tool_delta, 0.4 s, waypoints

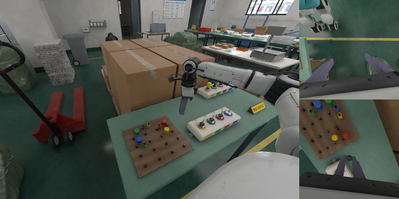R 180 435 488, -1 100 0, 18 0 98, 24. L -479 247 0, 0 100 0, -82 0 -58, 128. Base. Camera 528, 0 59 81, 100 0 0

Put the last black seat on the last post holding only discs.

R362543476500499500494 L500500500 B500500500
